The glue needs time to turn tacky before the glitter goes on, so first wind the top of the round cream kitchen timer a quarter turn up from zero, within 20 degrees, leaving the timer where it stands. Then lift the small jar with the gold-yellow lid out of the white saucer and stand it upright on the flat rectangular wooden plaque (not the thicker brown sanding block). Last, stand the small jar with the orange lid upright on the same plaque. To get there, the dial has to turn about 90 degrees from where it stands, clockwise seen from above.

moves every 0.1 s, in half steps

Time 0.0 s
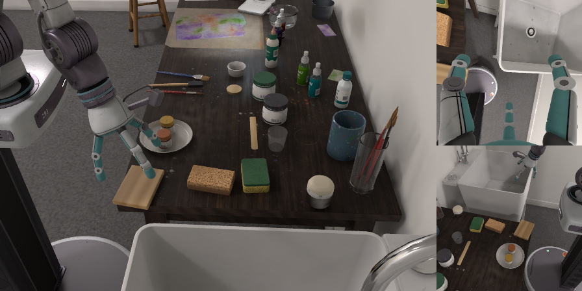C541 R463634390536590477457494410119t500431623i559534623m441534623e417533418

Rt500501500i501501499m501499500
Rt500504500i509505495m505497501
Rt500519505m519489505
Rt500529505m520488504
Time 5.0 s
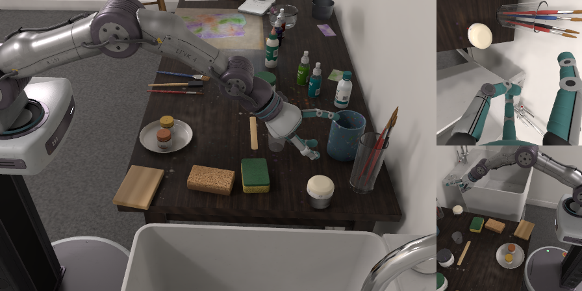C541 R549653420571570493559434454061t500512606i568539618m481511623e456589429

R498540498e500544500
R498542500e500544500
R496542497e500544500
R498544498e500546500
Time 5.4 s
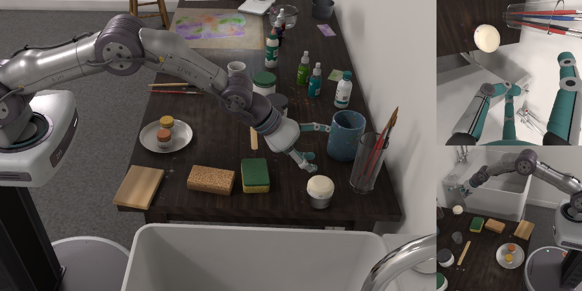C541 R549662420571570493559434454061t500512605i568539618m481511623e456598429

R498542498e500544500
R498540500t500500501e500542500
R498538500e500542500
R498540498e500542500
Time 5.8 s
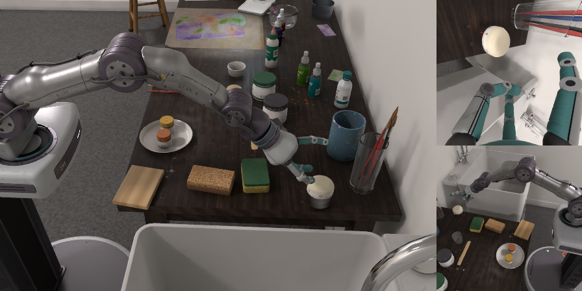C541 R549671420571570493559434454061t500512606i568539618m481511623e456608429

R498538498t500499501e500540500
R496532497t500499502e498536500
R498522500e496532501
R498510500
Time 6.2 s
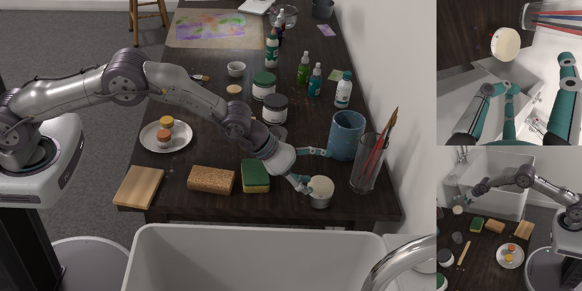C541 R549678420571570493559434454061t500511608i568539618m481511623e456615429

Rt500501498
hold
Rt500501498
R498500498t500500499
R498500498t500500499
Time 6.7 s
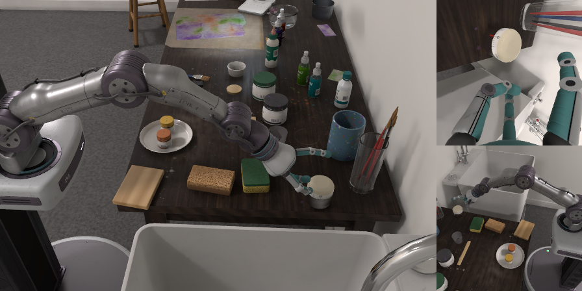C541 R549679420571570493559434454061t500512606i568539618m481511623e456616429

R509518498494494499500
R521542496486486499500
R525560497484484499500
R520564500486486499500t500500501
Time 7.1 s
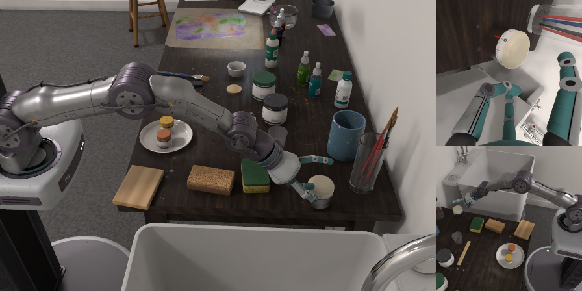C541 R553686420572569492563431463061t500512605i568539618m481511623e459624429

R513552505490490498500
R509538508496494499500
R505520507t500500501
Rt500499501
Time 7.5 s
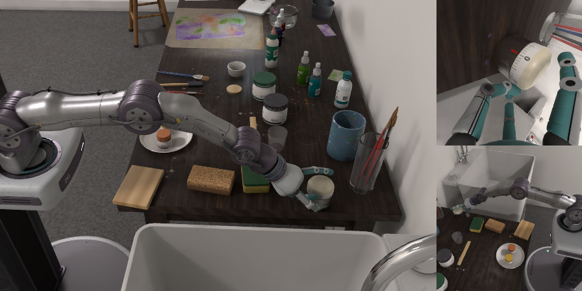C541 R555695421572569493564430469061t500512606i568539618m481511623e461633430

R498500500t500499502
Rt500499500
Rt500500497
Rt500497499
Rt500497499
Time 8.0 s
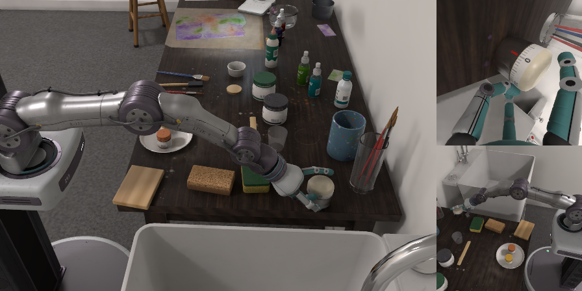C541 R555695421572569493564430469060t500510605i568539618m481511623e461633430

R496498497t500501498
hold
Rt500503499
hold
Rt500500501
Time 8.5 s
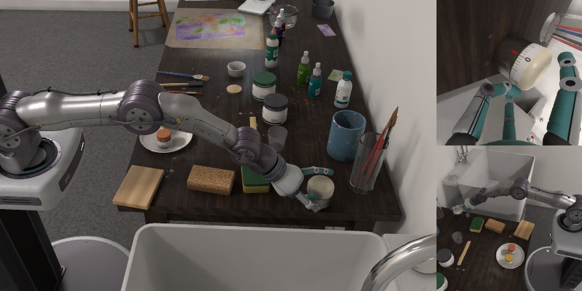C541 R555695421572569493564430469061t500512604i568539618m481511623e461633430

Rt500500501i493496504
Rt500500501i490494504
Rt500500501
Rt500500501i493496502
Rt500500501i491495502
Rt500499502i488493503
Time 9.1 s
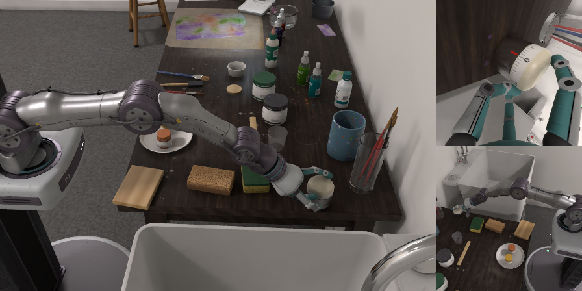C541 R555695421572569493564430469055t500512606i559534622m481511623e461633430

Rt500499499i486492503
Rt500499497i483490504
Rt500499497i481489504
Rt500498498i482490505
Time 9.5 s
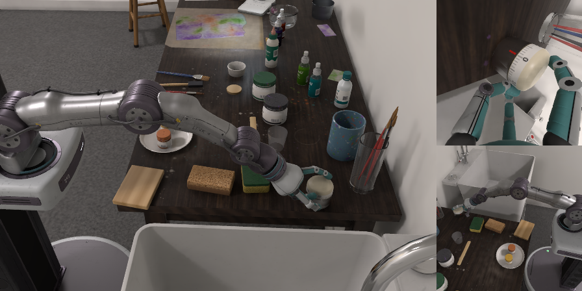C541 R555695421573568493564429469052t500510604i557533622m481511623e461632430

Rt500498498i483490505
Rt500499497i484491505
hold
R499506494498500500500
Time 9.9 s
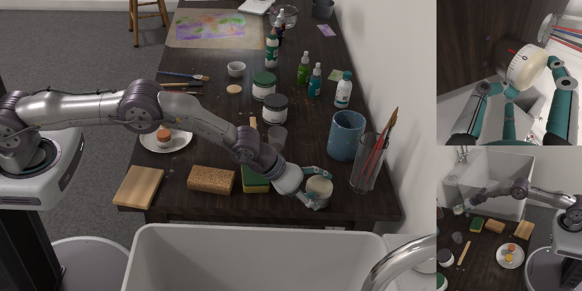C541 R555694422573568493563429469050t500508601i556532623m481511623e461632430

R500510492498500498500
R502514490500502498500
R502516490502502500500
R500514492505506505500t500505502i500500499
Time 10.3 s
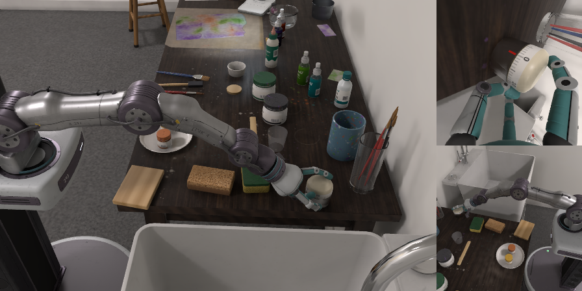C541 R556695422575566493561428467051t500510599i556533623m481511623e461633430

R495514493512512511500t500507502i499499499
R493510495518516514500t500508502
R493504497518518514500t500505503i491495502
R490502498518518512500t500500504i486492505
